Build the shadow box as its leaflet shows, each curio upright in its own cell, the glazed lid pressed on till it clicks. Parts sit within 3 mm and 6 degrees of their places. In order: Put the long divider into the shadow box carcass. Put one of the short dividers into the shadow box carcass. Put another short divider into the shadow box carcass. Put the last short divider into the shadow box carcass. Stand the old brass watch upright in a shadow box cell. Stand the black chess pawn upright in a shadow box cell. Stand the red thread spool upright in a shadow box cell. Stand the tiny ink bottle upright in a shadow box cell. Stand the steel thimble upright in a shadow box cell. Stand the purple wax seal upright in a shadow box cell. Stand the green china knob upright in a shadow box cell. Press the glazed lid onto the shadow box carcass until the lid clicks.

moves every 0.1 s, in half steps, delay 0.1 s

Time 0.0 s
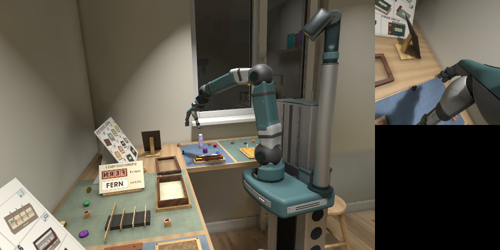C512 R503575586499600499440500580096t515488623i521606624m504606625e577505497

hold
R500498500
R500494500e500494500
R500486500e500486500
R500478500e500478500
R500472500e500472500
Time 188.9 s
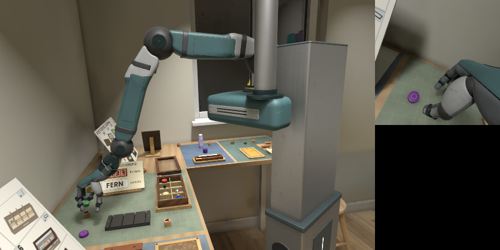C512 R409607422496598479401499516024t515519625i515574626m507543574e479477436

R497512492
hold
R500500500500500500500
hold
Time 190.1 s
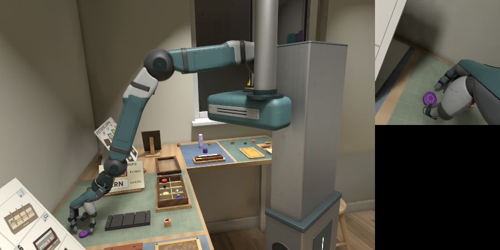C512 R406621416497598479401500513024t515519625i515574626m507543574e478493433

hold
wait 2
R502502501t501507500i501493500
hold
Rt500507500i500493500
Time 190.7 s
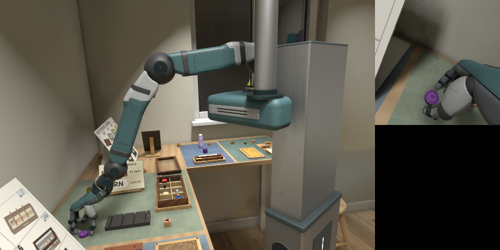C512 R406622416497598479401500513022t515521625i515571626m507543574e478494433

R497502501t500507499i500493499
Rt500507499i500493499
Rt500503499i500497499
Rt500503499m500500499
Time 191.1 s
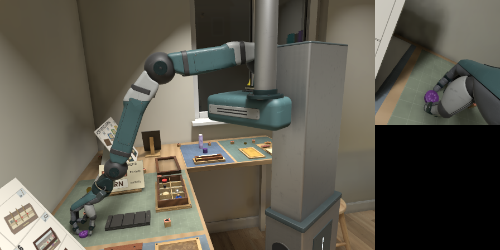C512 R406622416497598479401500513016t515524625i515566625m507543573e478494433

hold
Rm500500498
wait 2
R502480501
R503460503
R510446519499502502500
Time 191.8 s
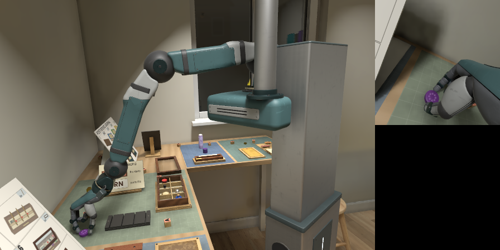C512 R406618416497598479401500513016t515524624i515566625m507543572e478490433

R526448538500506500500
R542454562500510500500
R556464580500514500500
R565472590500516500500
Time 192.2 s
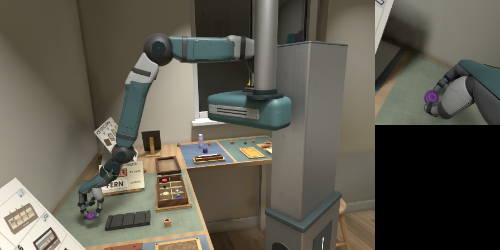C512 R414609428495598480402499520016t515524624i515566625m507543572e478477439

R569478592501516498500
R574484590501518498500
R577486588501518498500
R580490585500518500500
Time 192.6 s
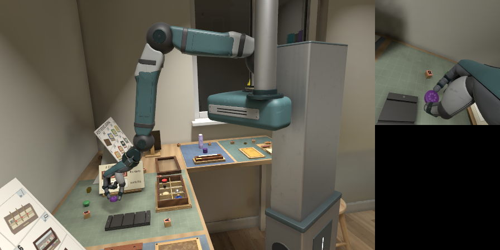C512 R429605446493598481405499532016t515524624i515566625m507543572e480468450

R583492584500520500500
R586492581500520500500
R588494578501520498500
R592498573501522498500
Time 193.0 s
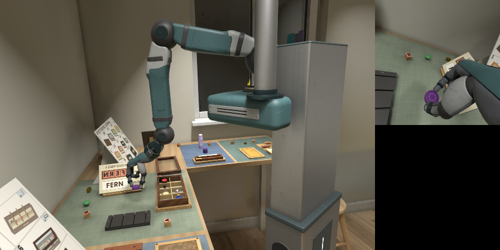C512 R447603462490598482411499545016t515524624i515566625m507543572e483465461

R595500570501522498500
R598502567501524498500
R598506562500524500500
R596512557500524500500
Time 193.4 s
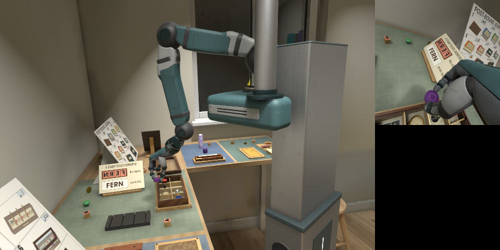C512 R466603475487598484420499559016t515524624i515566625m507543572e486466475

R586520549501522498500
R561528535501516498500
R537530521501510498500
R515520510
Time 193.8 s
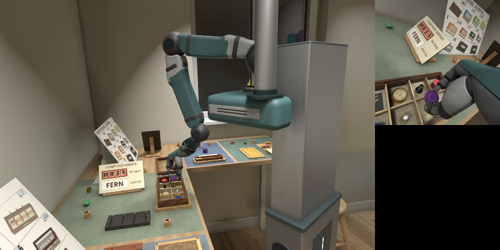C512 R480608482486598485427500569016t515524624i515566625m507543572e489473485

hold
R501500503502500501500
hold
hold
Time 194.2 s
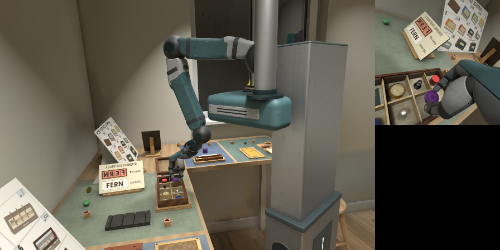C512 R480609483486598486428499569016t515524624i515566625m507543572e489474485

R501510498
R501520498498502499500
R501522498
R500520500
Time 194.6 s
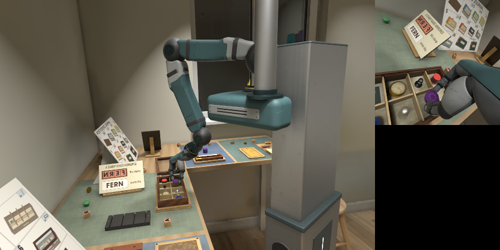C512 R480612483486598485428500569016t515524624i515566625m507543572e489477486

R500512500
hold
hold
R503500499
hold
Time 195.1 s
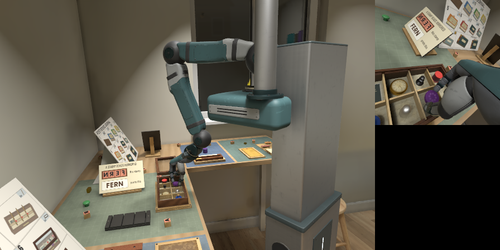C512 R480614483486598485428500569016t515524624i515566625m507543572e488479486

hold
Rt500502500
Rt500501500i500499500
Rt500499500i500501500
Rt500498500i500502500
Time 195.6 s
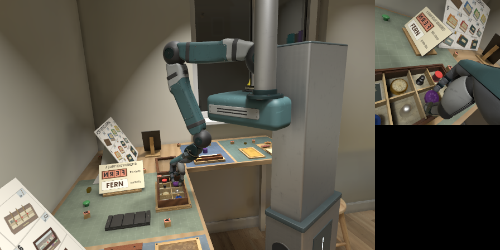C512 R481614483486598485428500569016t515523625i515566625m507543572e488479486

hold
hold
Rt500502500i500502500m500500501
Rm500500502
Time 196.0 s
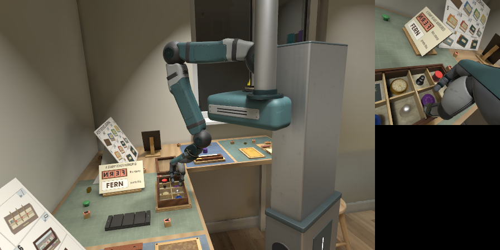C512 R481614483486598485428500569018t515522625i515568625m507543572e488479486

hold
R500496500
R500480500
R500462500
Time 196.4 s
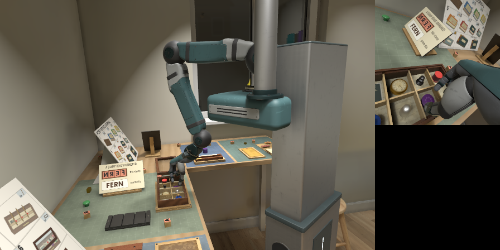C512 R481613483486598485428500569017t515524625i515569625m507543574e489477486

R496450499500498500500
R487446499502496501500t500496500i500504500
R455448499503490499500
R421456499503482497500
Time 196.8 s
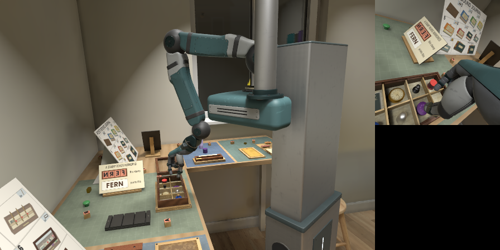C512 R477602483486598486426499567021t515521625i515572625m507543574e490465483

R398468496506478496500
R391478493506476496500
R388486490506476496500
R387490486508476497500
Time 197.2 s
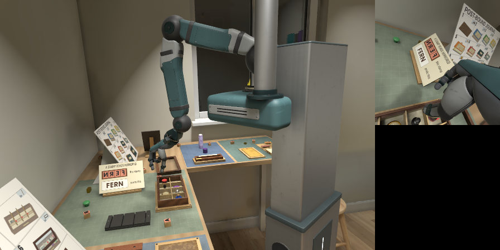C512 R455597482492599488416500554023t515520625i515573625m507543574e489458474

R387494481507476498500
R388496477507478498500
R391500472505478498500
R392502468505478498500
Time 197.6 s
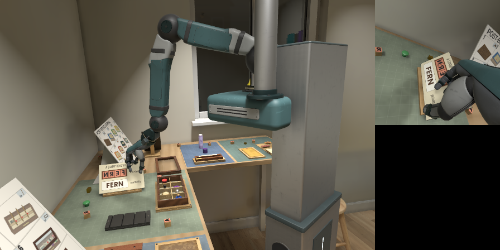C512 R432596478496600492408499539023t515520625i515573625m507543574e486460467

R393504466507478498500
R394508464507478498500
R393510460507480498500
R397514457504480500500
